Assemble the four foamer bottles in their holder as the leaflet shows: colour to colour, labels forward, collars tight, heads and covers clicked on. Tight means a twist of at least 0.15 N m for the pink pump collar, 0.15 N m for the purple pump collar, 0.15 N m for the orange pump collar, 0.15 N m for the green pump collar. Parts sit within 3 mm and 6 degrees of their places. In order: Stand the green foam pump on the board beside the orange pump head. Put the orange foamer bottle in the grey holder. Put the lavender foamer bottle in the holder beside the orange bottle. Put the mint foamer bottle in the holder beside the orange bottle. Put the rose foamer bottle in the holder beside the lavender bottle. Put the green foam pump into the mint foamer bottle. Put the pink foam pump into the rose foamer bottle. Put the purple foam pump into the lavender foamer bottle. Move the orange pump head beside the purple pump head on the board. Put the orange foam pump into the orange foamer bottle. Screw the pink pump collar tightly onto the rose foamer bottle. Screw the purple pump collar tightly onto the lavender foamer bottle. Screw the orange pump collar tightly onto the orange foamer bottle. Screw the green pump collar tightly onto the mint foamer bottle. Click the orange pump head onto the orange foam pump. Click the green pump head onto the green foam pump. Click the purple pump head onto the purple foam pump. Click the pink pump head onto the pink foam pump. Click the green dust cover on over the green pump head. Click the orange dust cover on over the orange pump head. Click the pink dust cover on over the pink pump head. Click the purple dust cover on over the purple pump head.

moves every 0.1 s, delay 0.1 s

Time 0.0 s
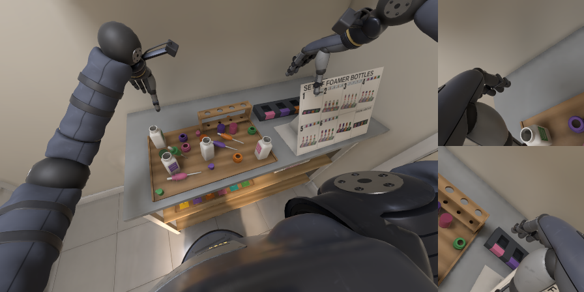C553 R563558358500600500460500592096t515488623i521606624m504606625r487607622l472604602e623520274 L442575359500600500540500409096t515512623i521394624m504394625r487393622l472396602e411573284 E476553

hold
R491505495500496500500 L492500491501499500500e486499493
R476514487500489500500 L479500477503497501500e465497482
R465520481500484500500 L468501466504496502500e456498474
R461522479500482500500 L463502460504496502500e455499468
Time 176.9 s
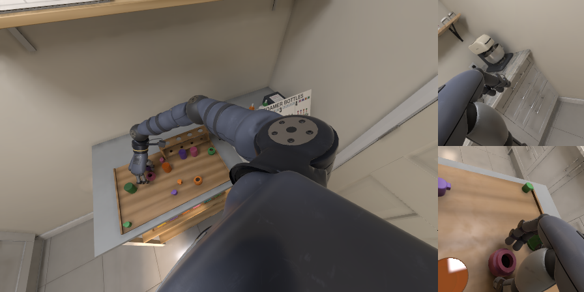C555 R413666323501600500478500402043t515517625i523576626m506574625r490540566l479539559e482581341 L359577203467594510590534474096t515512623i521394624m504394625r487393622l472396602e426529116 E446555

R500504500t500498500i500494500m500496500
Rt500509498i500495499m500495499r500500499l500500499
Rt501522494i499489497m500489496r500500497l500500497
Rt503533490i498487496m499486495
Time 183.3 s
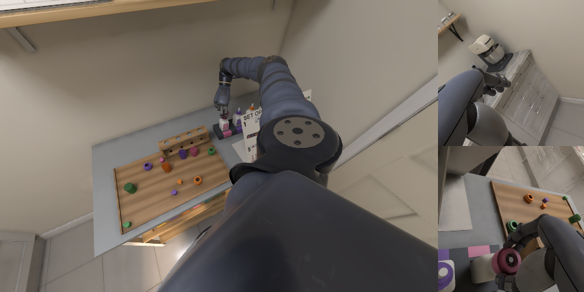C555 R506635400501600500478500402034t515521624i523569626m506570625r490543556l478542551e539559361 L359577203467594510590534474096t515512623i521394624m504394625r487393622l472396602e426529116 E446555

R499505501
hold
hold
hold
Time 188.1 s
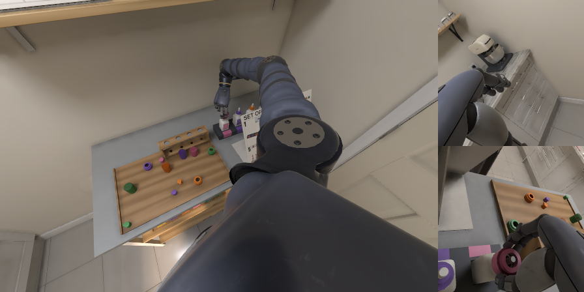C555 R506635400501600500478500402034t515520625i523569626m507570625r490543556l478542551e539558361 L359577203467594510590534474096t515512623i521394624m504394625r487393622l472396602e426528116 E446555

R500501499t501517496
R500504500
R500504501
R500503500t501519496
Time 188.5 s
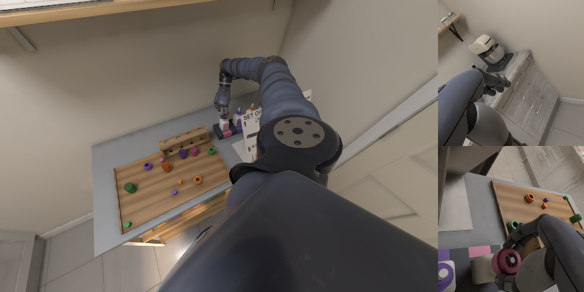C555 R507636400501600500478500402035t515520624i523569625m507570625r490543556l478542551e539559361 L359577203467594510590534474096t515512623i521394624m504394625r487393622l472396602e426528116 E446555

Rt501520496i499491498m499490497
hold
R500499500
R500500500
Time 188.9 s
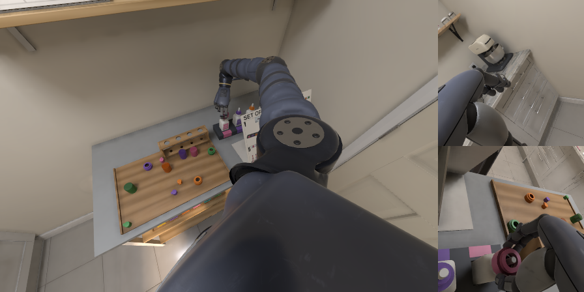C555 R506636400501600500478500402034t515520625i524569625m506570625r490543556l478542551e539559361 L359577203467594510590534474096t515512623i521394624m504394625r487393622l472396602e426528116 E446555

R499503500
R499506500501500500500t501518496i499492498
R499506500
R500504500
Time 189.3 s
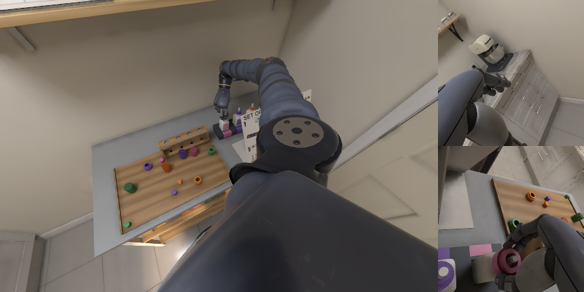C555 R506638400502600501478501402034t515520625i524569625m506570625r490543556l478542551e538560361 L359577203467594510590534474096t515512623i521394624m504394625r487393622l472396602e426528116 E446555

R501502500
R501502500
R501503501
R501504501
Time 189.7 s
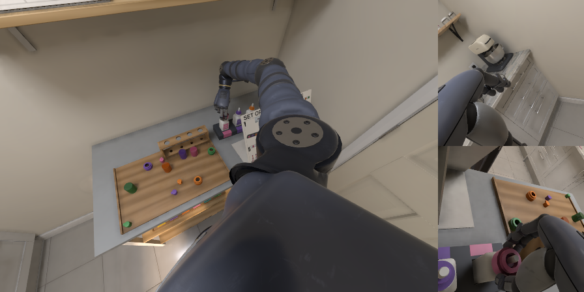C555 R506639400501600501478501402034t515520625i524569625m506569625r490543556l478542551e538560361 L359577203467594510590534474096t515512623i521394624m504394625r487393622l472396602e426529116 E446555

hold
Rt501520496
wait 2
R501497500
R501492500
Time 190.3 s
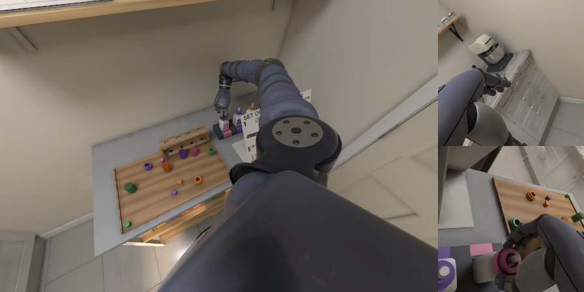C555 R506638400501600501478501402034t515520625i524569625m506569625r490543556l478542551e538560361 L359577203467594510590534474096t515512623i521394624m504394625r487393622l472396602e426529116 E446555

R501489500
R500490500
Rt501518496
R500501500
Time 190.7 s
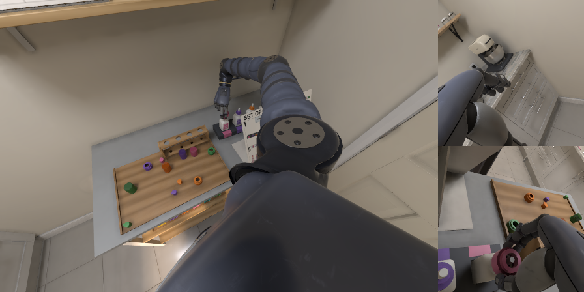C555 R506635400501600501478501402034t515520625i524569625m506570625r490543556l478542551e540558361 L359577203467594510590534474096t515512623i521394624m504394625r487393622l472396602e426528116 E446555

R500504500
R500505500
hold
hold
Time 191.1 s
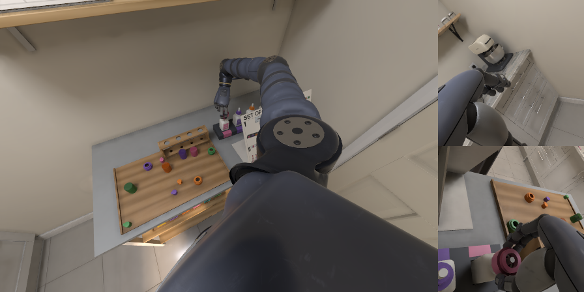C555 R507636400501600501478501402034t515520625i524569625m506570625r490543556l478542551e539559360 L359577203467594510590534474096t515512623i521394624m504394625r487393622l472396602e426528116 E446555

hold
hold
R500503500
R501507501
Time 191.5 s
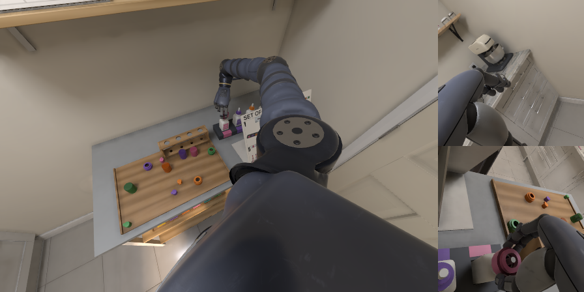C555 R506636400501600501478501402034t515520625i524569625m506570625r490543556l478542551e539559361 L359577203467594510590534474096t515512623i521394624m504394625r487393622l472396602e426528116 E446555

R500507501
R500505500
hold
R500502500
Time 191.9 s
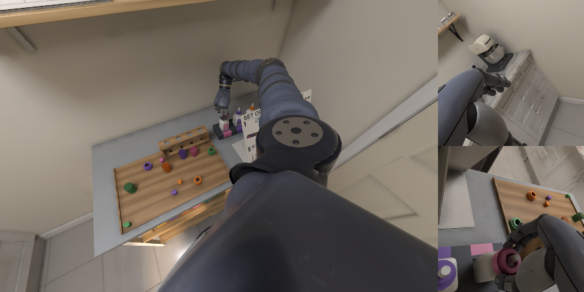C555 R507639400501600501478501402034t515520625i524569625m506569625r490543556l478542551e538560361 L359577203467594510590534474096t515512623i521394624m504394625r487393622l472396602e426528116 E446555

R500503500
R500504500
hold
Rt501521495m500491497
